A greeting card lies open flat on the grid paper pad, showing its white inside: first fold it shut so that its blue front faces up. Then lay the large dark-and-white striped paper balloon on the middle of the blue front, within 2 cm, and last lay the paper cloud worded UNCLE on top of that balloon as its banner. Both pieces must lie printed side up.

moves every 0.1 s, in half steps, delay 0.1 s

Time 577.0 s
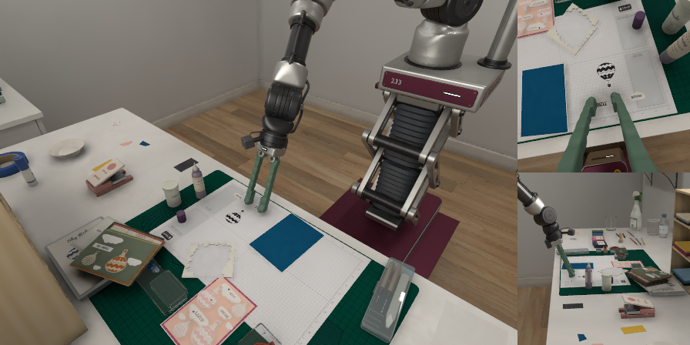C536 R495638399475593473427500568029e546515475

R506506501501490498500
R506508501504476498500
R509508500504466498500
R512510500504462498500
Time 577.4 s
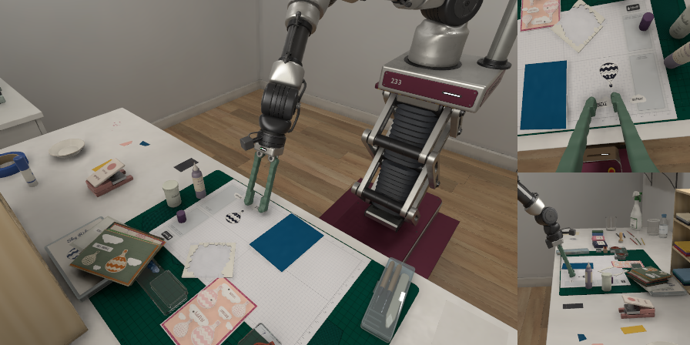C536 R495638399480594472417500556029e544519480

R513510498504462498500
R514510499504460498500
R517510498505460498500
R520510497505460498500
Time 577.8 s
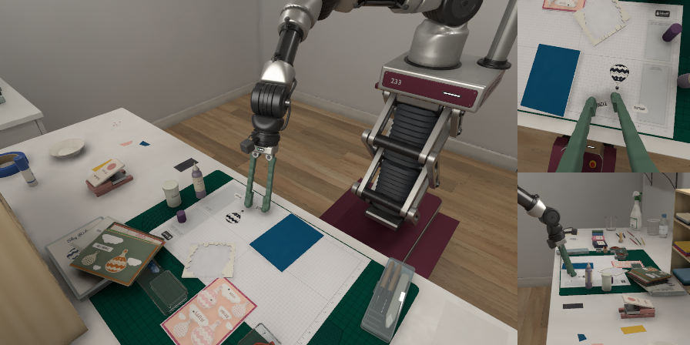C536 R496638398490595470405500531029e541527485

R521510496505460498500
R521510496505460498500
R523510497505460498500
R523510497504460500500
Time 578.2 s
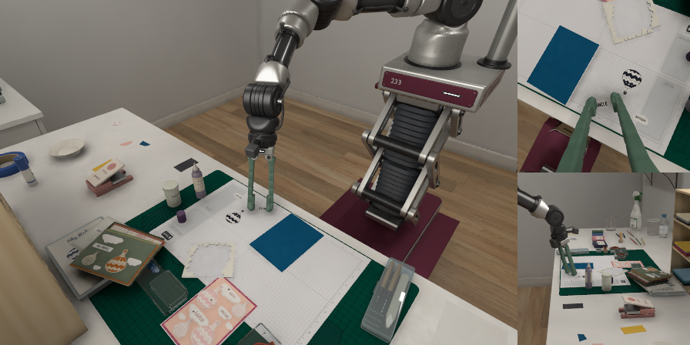C536 R499638397499596473400500503028e541532485

R523510497504462500500
R523510497504462500500
R523508499504460500500
R523510499504458500500
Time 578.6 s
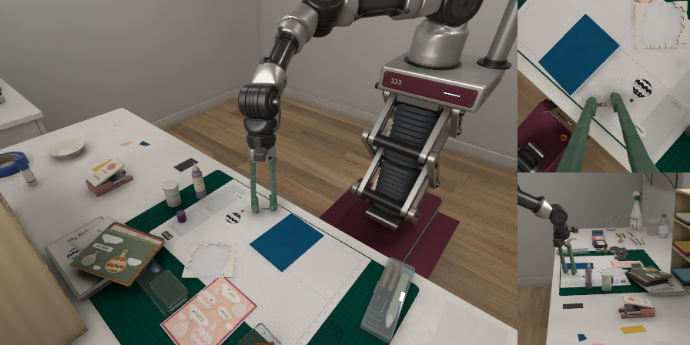C536 R502638396506597476403500475028e542536483

R520508502506460501500
R520508505506462501500
R518508505503462502500
R516508509503460502500
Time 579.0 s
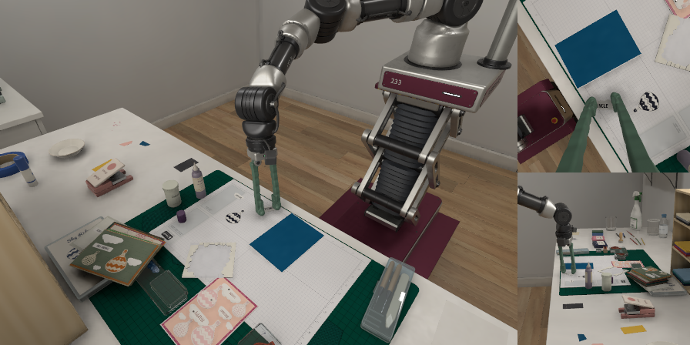C536 R504638396511598482414500448028e543539478

R514510512504460505500
R514508512504462505500
R515508518503470502500
R519508523503484499500
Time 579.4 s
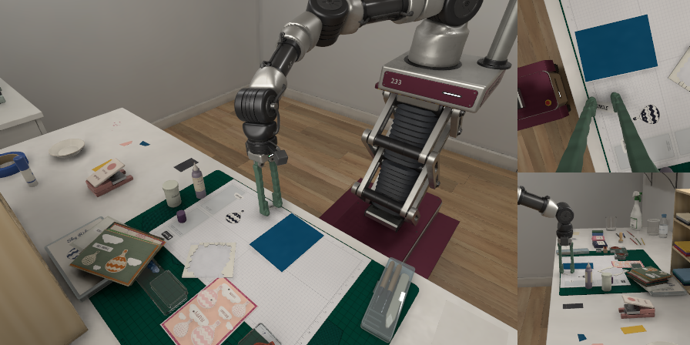C536 R506638398514598488431501427028e543539476

R525508528
R529510530
R531508531
R531508531
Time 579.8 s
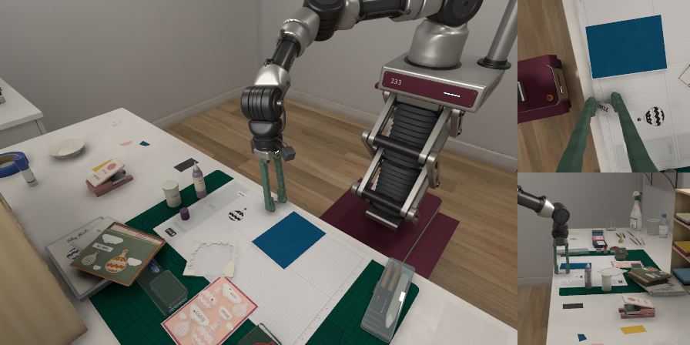C536 R510638402513598488432500427030e541536483

R528508527
R526508526
R520508521
hold
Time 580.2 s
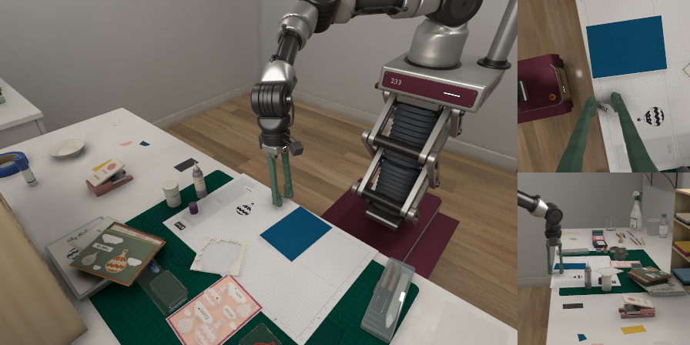C536 R514638407513598488432500427030e540533489

hold
R508508507
hold
hold
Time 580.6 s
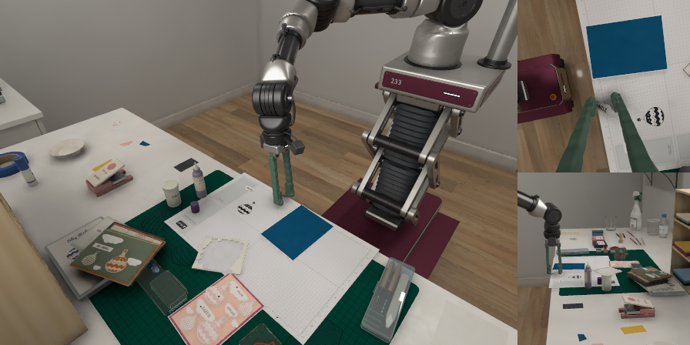C536 R514638407513598488432500427030e540533489

R494482499502500501497
R476460489499502506490
R449458473492502518500
R427474466488502530494
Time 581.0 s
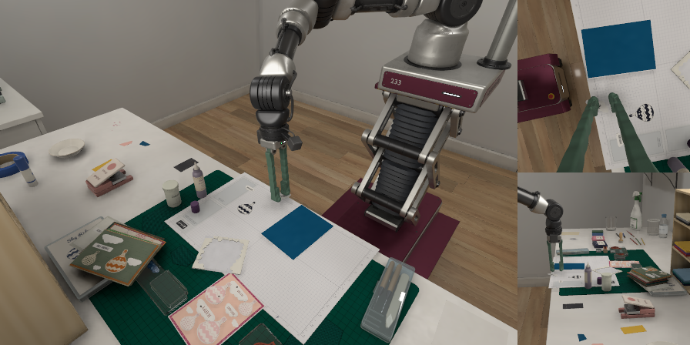C536 R506632403504599484432491427016e540530488

R415484463485504535500
R415484463485504535495
R426484465486502533500
R434488470488502530500
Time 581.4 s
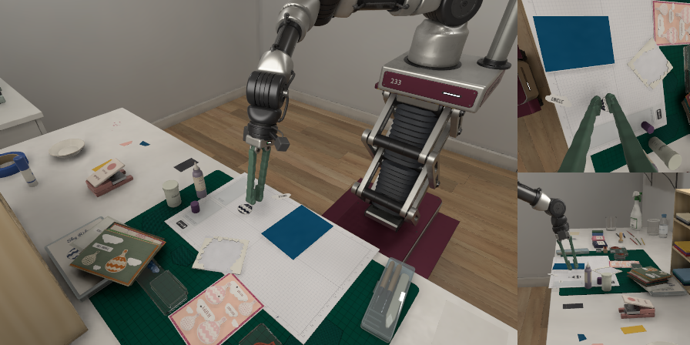C536 R489630394480595474435468431009e541528485

R448494475491502520500
R462500481494502510500
R475504488497500505500
R484504491
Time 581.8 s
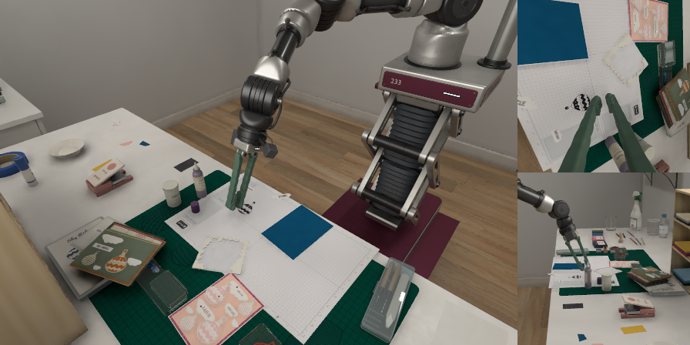C536 R481631391474592472437462433009e542532480

hold
hold
hold
hold
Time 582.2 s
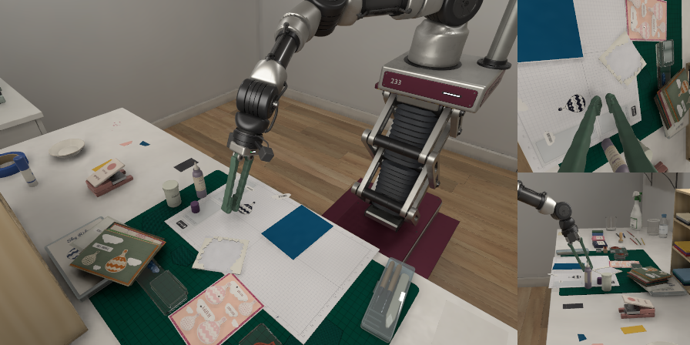C536 R480631390474592472437461432009e542533479

R532498504
R560500509
R572498511
R570500510
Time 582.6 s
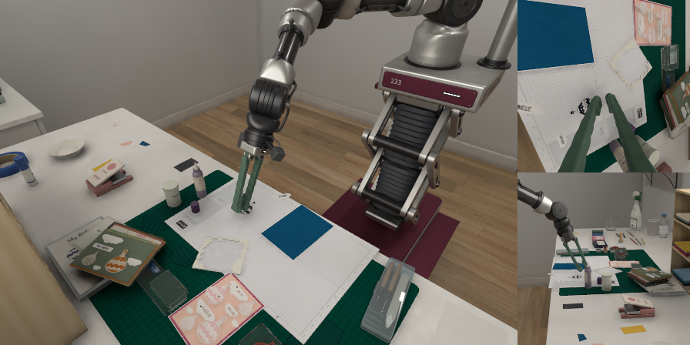C536 R489632391473592471437461433009e542526482

R564502509
R555502508
R537510507
R522518506
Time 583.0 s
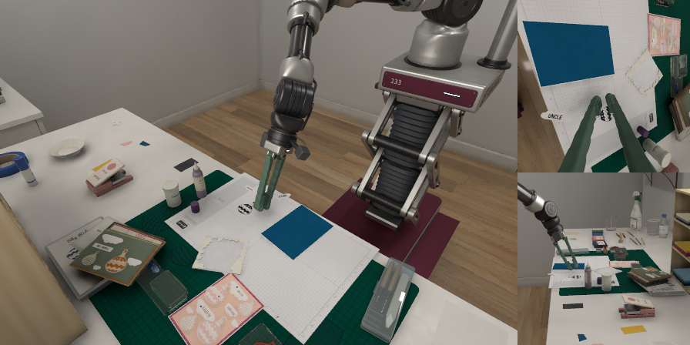C536 R500633393473592471437461433009e543520483

R512524502
R506522501
R505514503
hold
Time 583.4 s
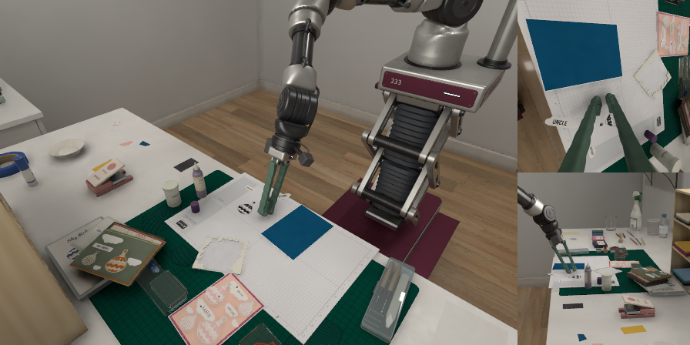C536 R501637393473592471437461433008e543523482

hold
R500506500
R494506494
R487506486
R483506481
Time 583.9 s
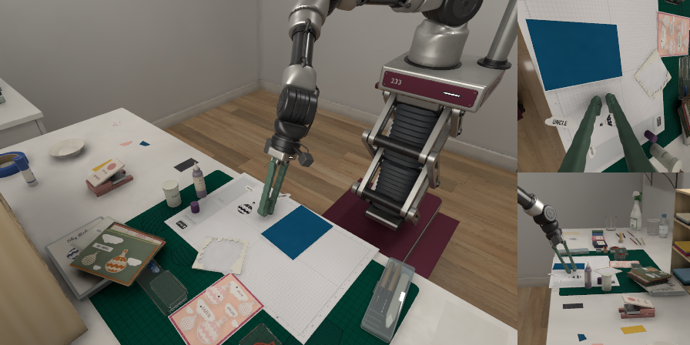C536 R500637392473592472437461433008e543524481

R481506480
R481506477
R483506481
R487506483
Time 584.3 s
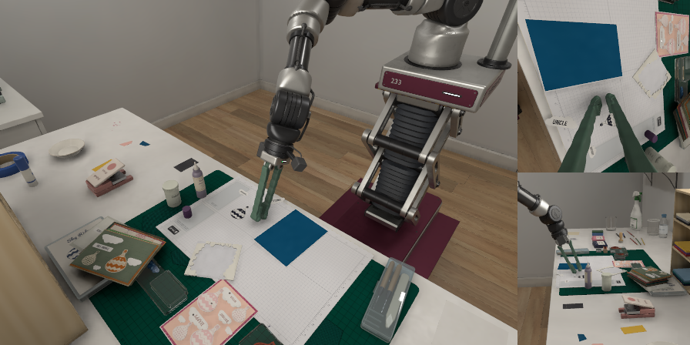C536 R495637387474592472437462432008e543528477

R491506488
hold
hold
hold
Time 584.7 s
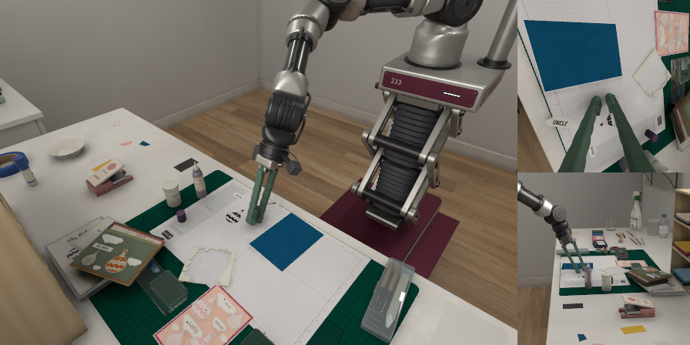C536 R494637386474592472437462433008e544530476

R502494501
R503482502
R509468512498504499500
R518462524497508494504
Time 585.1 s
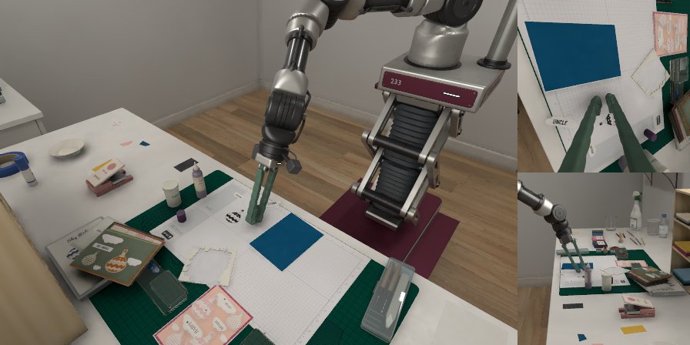C536 R494634386474592472436462433009e543527477

R521474528496514486500
R518488524496520479504
R516496525495522476500
R517498526493522475504
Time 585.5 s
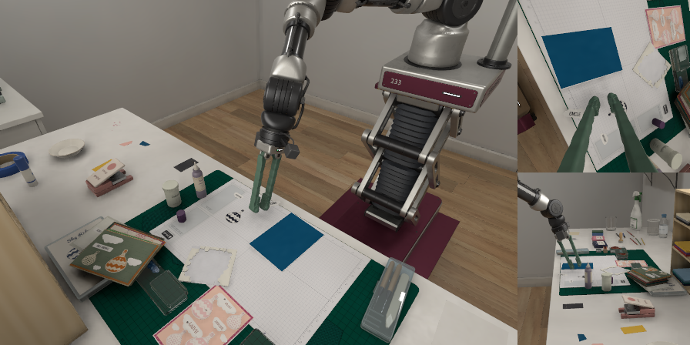C536 R498632392484595472421471446019e542525484

R516498528492524477500
R516498528495524476503
R517498526495522476500
R516500528495524476506
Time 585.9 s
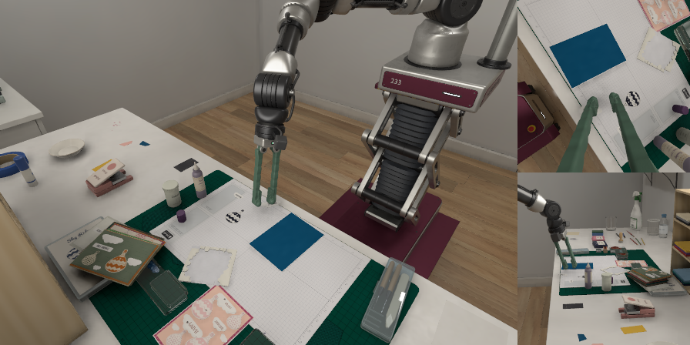C536 R502632398496595470409484462027e540527491

R517500526495524476500
R516498525494522478500
R513498521495518481500
R511498518496514486500
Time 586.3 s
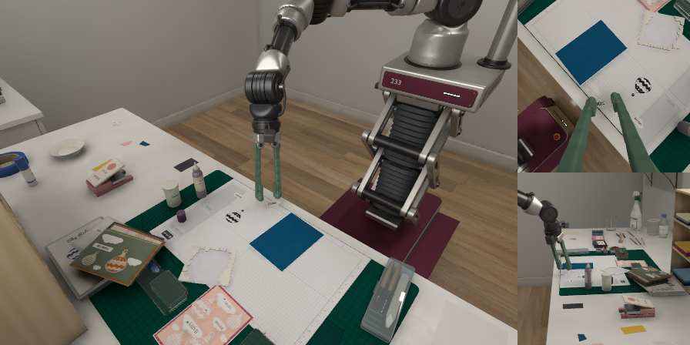C536 R504632402505594467403497476029e539530497

R507498511498508492500
hold
hold
hold
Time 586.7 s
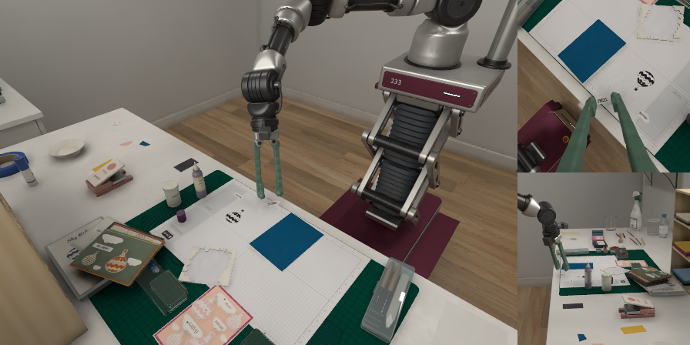C536 R505632404508594466402500479029e539531499

R506512497500508500496
R508526493500514500500
R507530495
R503524499501504503500
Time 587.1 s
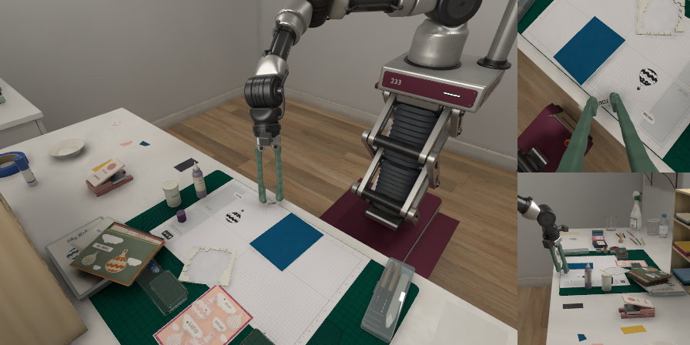C536 R506637402506594465401501485025e539533498

R501514503
hold
R502508504500500500500
hold
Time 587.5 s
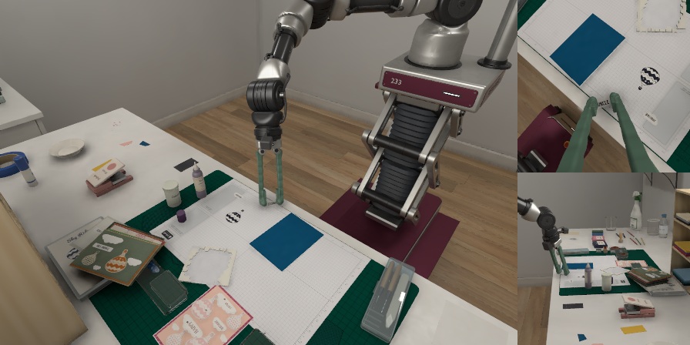C536 R506637402505594465401500486025e539533497

R502508504500498500500
R503508502504490500500
R506508501507480499500
R506508501508470502500
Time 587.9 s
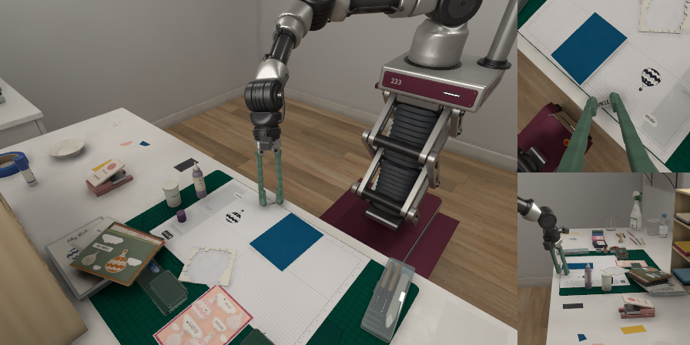C536 R506638402509595469403501476025e539535495

R509508500508466502500
R510508499510462503500
R512508500510462503500
R513508498509460505500
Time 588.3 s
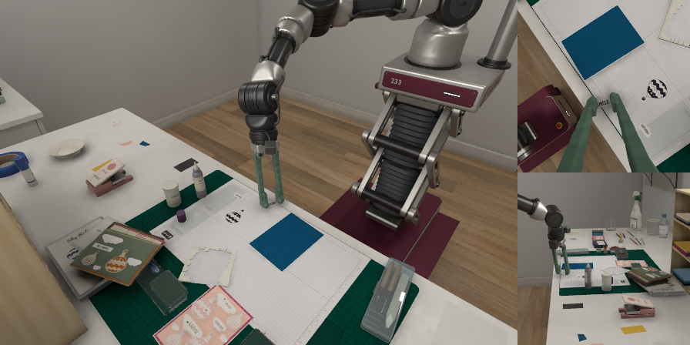C536 R506638402513596477411501454025e540537489

R513508498509460505500
R513508498507462504500
R513506498506464506500
R512506500504476505500
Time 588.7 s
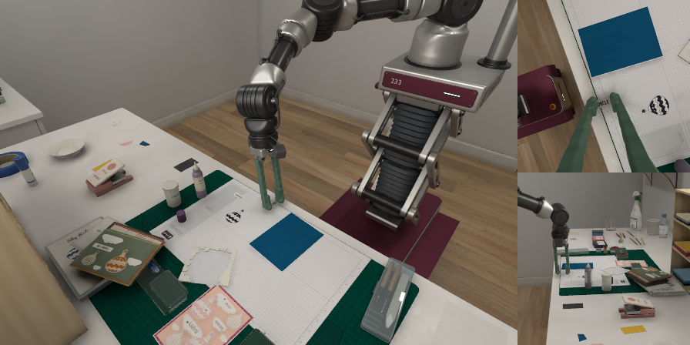C536 R507638401514598486427501432025e542538482

hold
hold
R508506502
R512508507499500497500
R518508513502500497500
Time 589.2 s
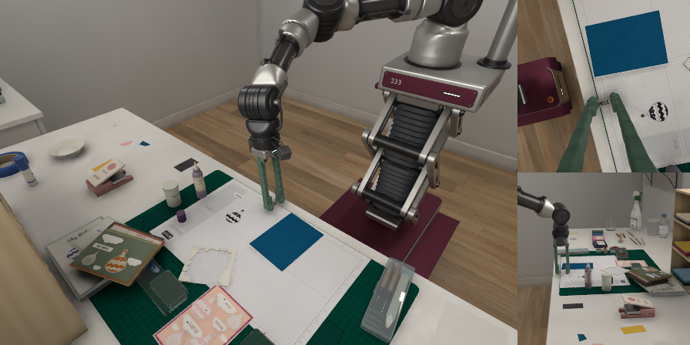C536 R508638401514598487429501429025e542538482

R522508517
R525508521
R527508522
R526508524
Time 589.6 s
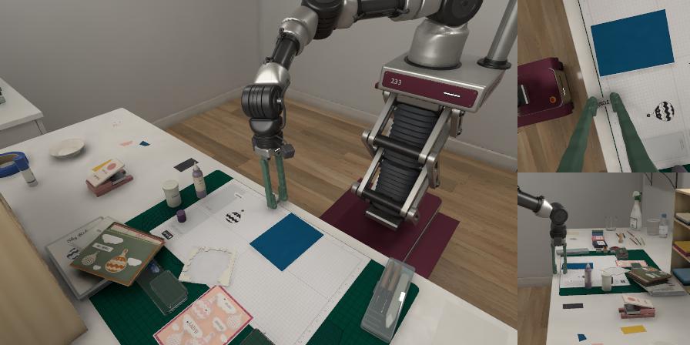C536 R511638404514598488429502429025e541535486

R525508521
R521508519
R515508513
hold
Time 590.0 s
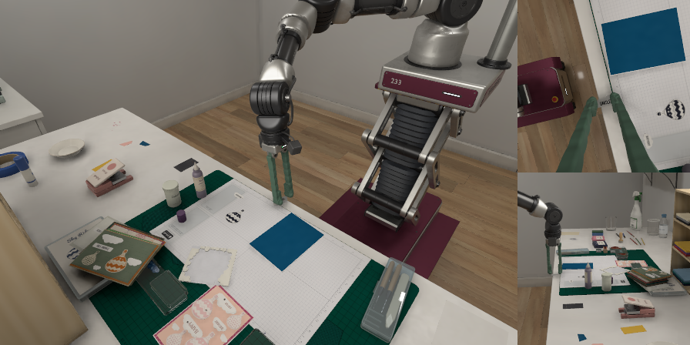C536 R514638407514598487429501429026e540534490

hold
hold
R498482499500498500500
R486462492498498503494
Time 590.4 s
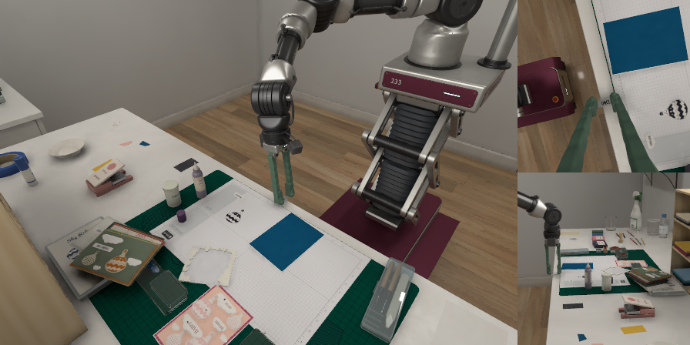C536 R514637407514598488430501429025e540533490

R461458480494500515500
R442474472491500525491
R429484467489500531500
R428488468489500531494
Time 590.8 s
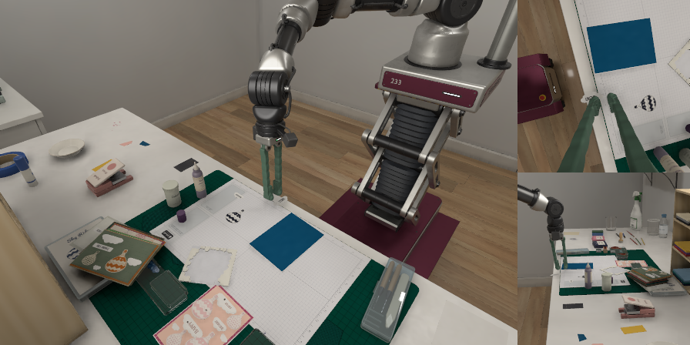C536 R503631401499598482431486429015e541529488

R430488469487500532500
R434488470488500530500
R441490474489500528500
R451492477490500522500
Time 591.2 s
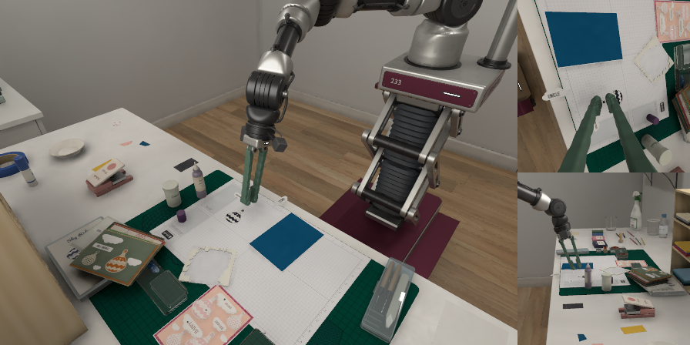C536 R487630394478594473436465431008e541529484

R462498483494502515500
R470502488
R483504490499500502500
R491502495
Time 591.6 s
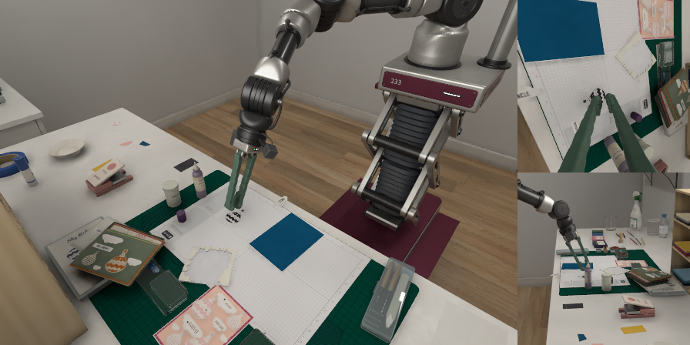C536 R480631390474592472437462432008e542533480

R498500499
hold
hold
hold
R505508498
